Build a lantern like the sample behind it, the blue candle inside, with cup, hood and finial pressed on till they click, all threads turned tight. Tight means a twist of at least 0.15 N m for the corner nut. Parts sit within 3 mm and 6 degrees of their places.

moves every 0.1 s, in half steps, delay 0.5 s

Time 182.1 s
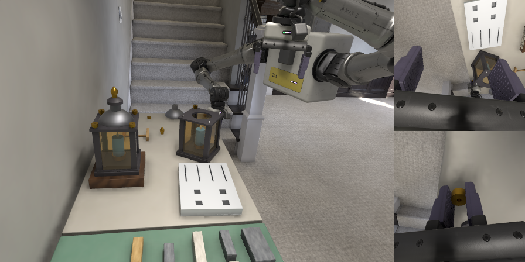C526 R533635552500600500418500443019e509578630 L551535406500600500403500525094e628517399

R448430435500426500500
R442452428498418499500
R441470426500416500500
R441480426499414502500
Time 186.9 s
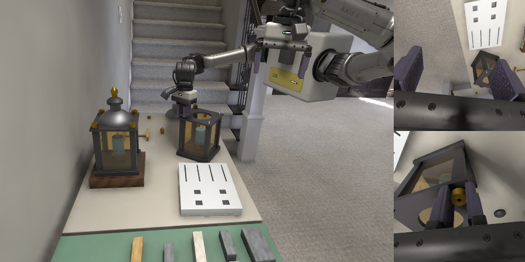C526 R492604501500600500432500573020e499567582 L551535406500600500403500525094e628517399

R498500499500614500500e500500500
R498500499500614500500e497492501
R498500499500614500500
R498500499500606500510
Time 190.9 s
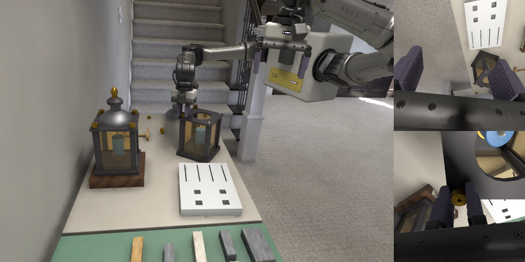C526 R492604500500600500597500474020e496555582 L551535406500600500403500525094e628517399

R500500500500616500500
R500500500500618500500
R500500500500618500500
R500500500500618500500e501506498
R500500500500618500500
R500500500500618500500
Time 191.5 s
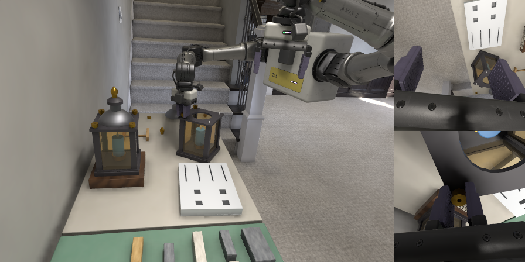C526 R492604500500600500575500434020e496556582 L551535406500600500403500525094e628517399

R500500500500618500500
R500500500500616500500e501506503
R500500500500618500500
R499500502500618500500
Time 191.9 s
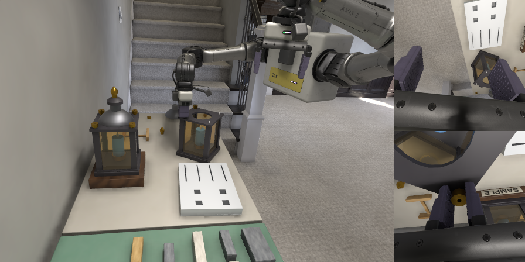C526 R492604500500600500498500400020e497558582 L551535406500600500403500525094e628517399

R499500502500618500500
R499500502500618500500e502510501
R500500500500616500500
R500500500500618500500
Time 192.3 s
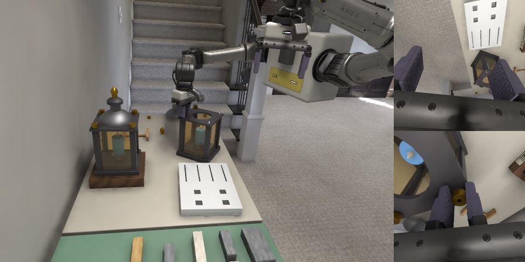C526 R492604500500600500422500437020e497560582 L551535406500600500403500525094e628517399

R500500500500618500500
R499500502500618500500e502508496
R500500500501618498500
R500500500501618498500
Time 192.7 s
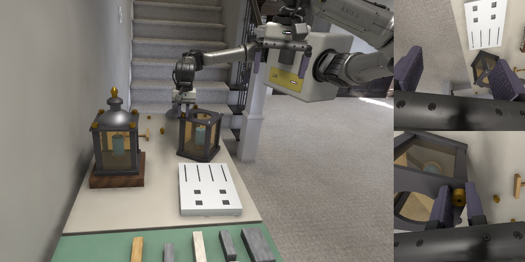C526 R492604500500600500402500520020e498563582 L551535406500600500403500525094e628517399

R500500500500616500500
R500500500500616500500e503514497
R500500500500618500500
R500500500500618500500
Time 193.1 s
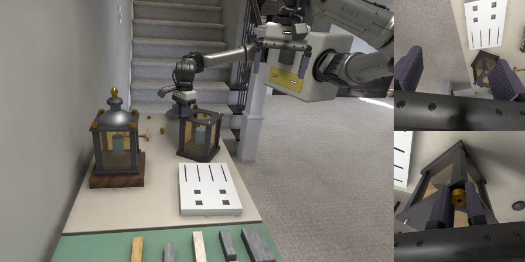C526 R492604500500600500453500588020e498566582 L551535406500600500403500525094e628517399

R500500500500618500500
R500500500500610500510e505514498
R500500500500570500508
hold
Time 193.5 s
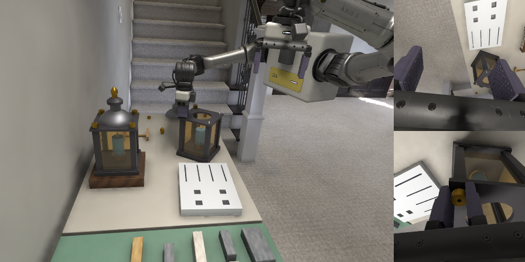C526 R492605500500600500537500593020e499570581 L551535406500600500403500525094e628517399

hold
hold
hold
R500500500500492500500
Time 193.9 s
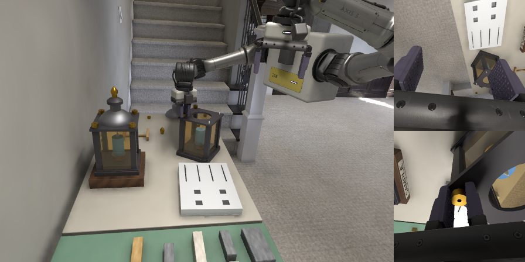C526 R492605500500600500593500537020e500573580 L551535406500600500403500525094e628517399

R500500500500452500500
R500498500500408500500
R500500500500386500500
R500500500500382500500
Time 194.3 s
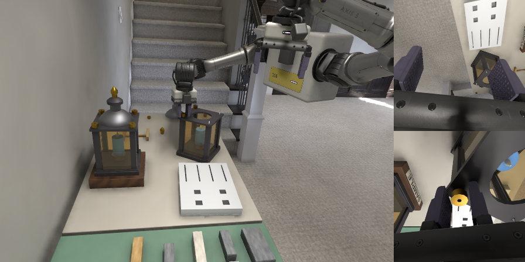C526 R492605500500600500594500533028e500573580 L551535406500600500403500525094e628517399

R500500500500384500500e492474503
R499500502500384500500
R499500502500382500500
R500500500500382500500
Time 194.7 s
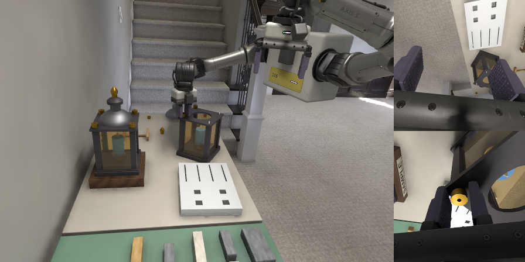C526 R492604500500600500570500571028e500571581 L551535406500600500403500525094e628517399

R501500498500382500500
R500498500500382500500
R500500500500382500500e496482500
R500500500500382500500
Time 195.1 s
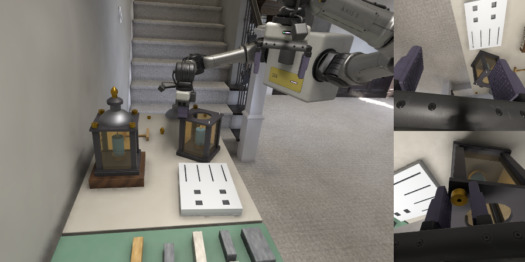C526 R491604501500600500491500600028e498566582 L551535406500600500403500525094e628517399

R500500500500382500500
R500500500500382500500
R500500500500384500500
R500500500500384500500e497484501
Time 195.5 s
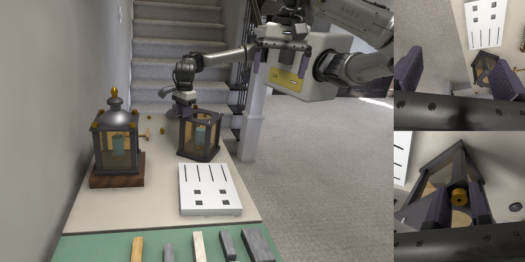C526 R492604501500600500417500556028e498563582 L551535406500600500403500525094e628517399

R500500500500382500500
R498500499500382500500
R500500500500382500500
R500498500500382500500e498488499
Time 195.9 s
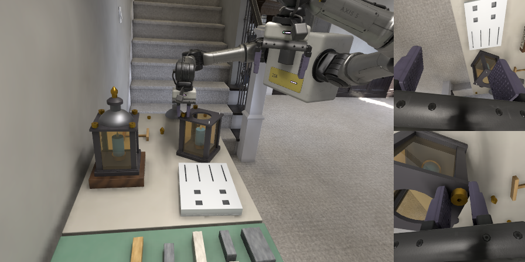C526 R492605500500600500404500473028e497561582 L551535406500600500403500525094e628517399

R500500500500382500500
R500500500500382500500
R500500500500384500500e498486499
R500500500498384499488
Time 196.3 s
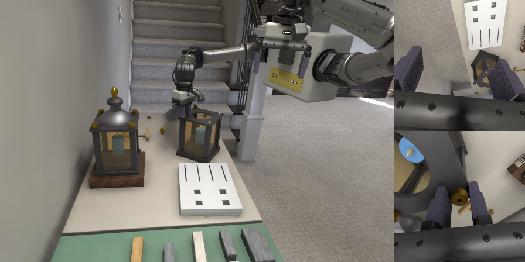C526 R491605500500600500459500409028e497559582 L551535406500600500403500525094e628517399

R500500500498382499500
R500500500500390500500
R500500500500430500500
hold
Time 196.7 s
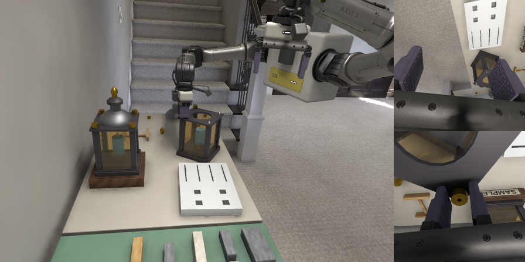C526 R492604500500600501544500410028e497556582 L551535406500600500403500525094e628517399

hold
hold
R500500500500500500495
hold
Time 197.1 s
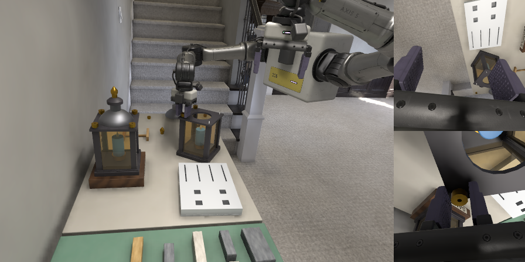C526 R492604500500600500595500470026e496555582 L551535406500600500403500525094e628517399

hold
R500500500500548500500
R499500502500598500500e500502500
R500500500500616500500
R500500500500616500500
R500500500500618500500
R500500500500618500500e500502500
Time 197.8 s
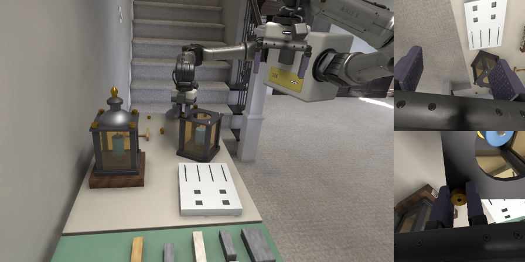C526 R492604500500600500596500471021e496556582 L551535406500600500403500525094e628517399

R500500500501618498500
R500500500501618498500
R500500500502618501500
R500500500502618501500
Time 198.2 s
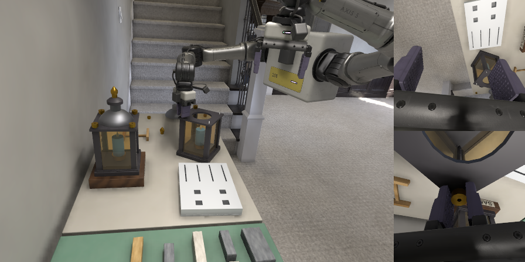C526 R492604500500600500541500409021e497558582 L551535406500600500403500525094e628517399

R500500500500618500500
R500500500500618500500e501506503
R500500500500618500500
R500500500500618500500
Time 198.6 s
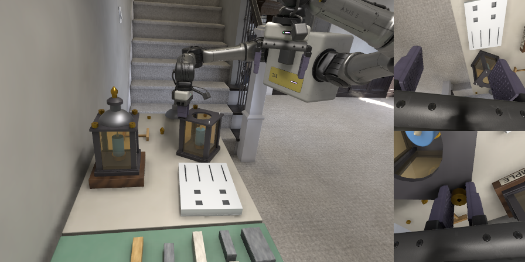C526 R492604500500600500456500410020e497559582 L551535406500600500403500525094e628517399

R500500500500618500500
R500500500500618500500
R500500500500616500500e503510499
R498500499500616500500
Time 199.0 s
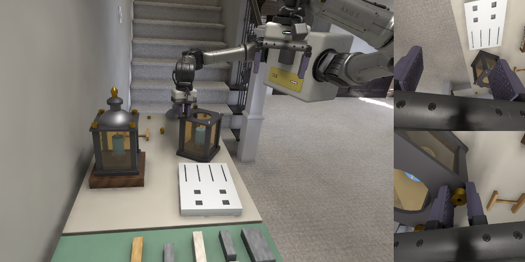C526 R492605500500600500403500477020e497561582 L551535406500600500403500525094e628517399

R498500499500618500500
R498500499500618500500e503512499
R498500499500618500500
R498500499500618500500
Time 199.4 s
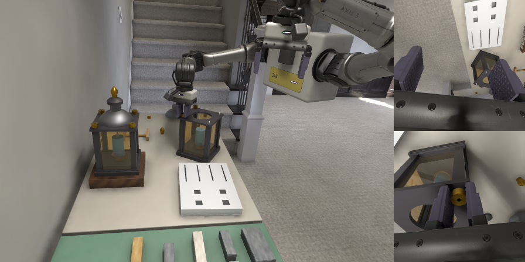C526 R492604501500600500420500560020e498564582 L551535406500600500403500525094e628517399

R497500501500618500500
R497500501500618500500
R499500502500618500500e504514495
R499500502500610500510
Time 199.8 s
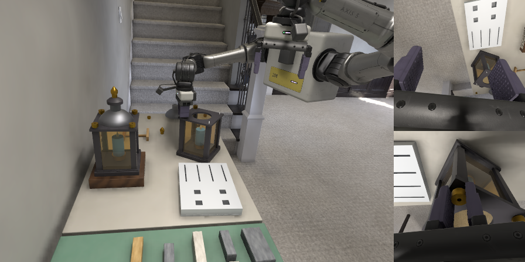C526 R492605500500600500494500600020e499567581 L552535406500600500403500525094e628517399

R499500502500570500508
hold
hold
hold
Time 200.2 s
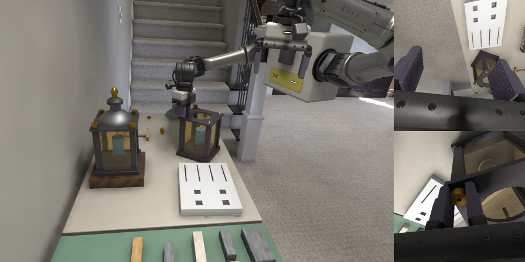C526 R492605500500600500573500568020e500571581 L552535406500600500403500525094e628517399

hold
R501500498500492500500
R500500500500452500500
R500500500500408500500
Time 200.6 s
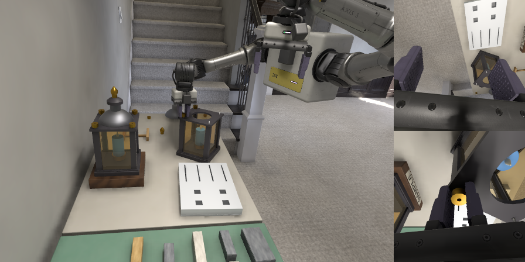C526 R492605500500600500595500532027e500573581 L551535406500600500403500525094e628517399

R500500500500386500500e492476503
R500500500500382500500
R498500499500382500500
R500500500500382500500
